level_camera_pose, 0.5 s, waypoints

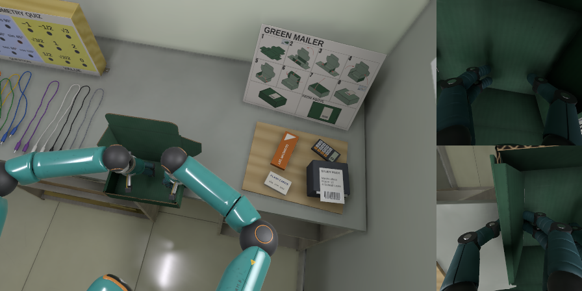R -97 991 308, 1 100 2, -99 1 17, 26, tips 0 -13 144, 12 30 147, -12 30 146. L -250 995 356, 3 98 19, -100 3 0, 60, tips 0 39 145, 12 -38 146, -12 -37 147. Base. Camera 1855, 2 91 42, 100 -3 0
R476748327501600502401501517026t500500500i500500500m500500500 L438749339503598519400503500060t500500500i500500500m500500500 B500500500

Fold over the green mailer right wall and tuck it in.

R477748327495600502401495517008t500510497i500487497m500487497 L437751339503598518400503500067t500502501i500492501
